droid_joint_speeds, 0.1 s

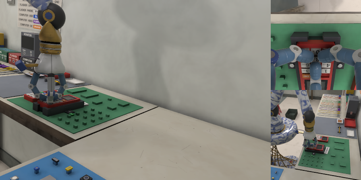R joints -17 26 -48 129 31 37 -108, 373 -148 885, 0 -1 -100, 57 82 -1, 9, tips 0 -12 132, 11 6 133, -12 6 132. Torso joints 519. Base. Camera -83 -678 1122, 86 45 -24, 49 -86 13

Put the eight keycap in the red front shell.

[0.00, 0.00, 0.00, 0.00, 0.00, 0.00, 0.00, 0.93, 0.000, -0.020, 0.006, 0.020, 0.015, 0.010, -0.025, 0.015, 0.010, 0.000, 0.000, 0.000, 0.00]
